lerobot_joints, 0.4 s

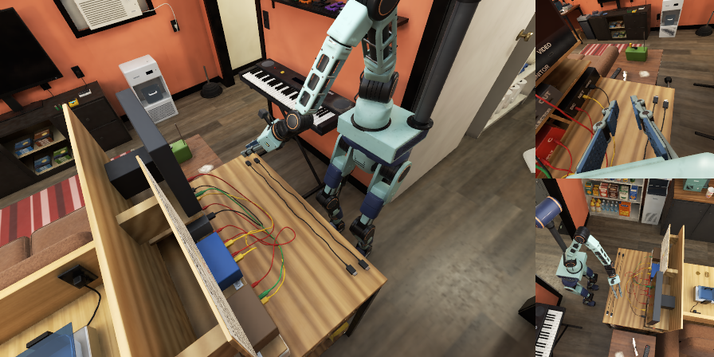R joints -21 24 -26 133 86 -31 -33, 479 -206 224, 37 -67 -65, -88 -48 0, 29. Torso joints 429. Base. Camera 800 487 889, -32 -58 -74, -80 59 -11
{"j1.pos": -20.7, "j2.pos": 23.9, "j3.pos": -26.4, "j4.pos": 132.6, "j5.pos": 85.6, "j6.pos": -31.2, "j7.pos": -32.9, "grip.pos": 21, "t1.pos": 428.6, "forward.pos": 0.0, "left.pos": 0.0, "turn_left.pos": 0.0}

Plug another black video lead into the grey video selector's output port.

{"j1.pos": -14.1, "j2.pos": 38.9, "j3.pos": -26.6, "j4.pos": 126.4, "j5.pos": 88.3, "j6.pos": -29.8, "j7.pos": -22.1, "grip.pos": 21, "t1.pos": 428.6, "forward.pos": 0.0, "left.pos": 0.0, "turn_left.pos": 0.0}
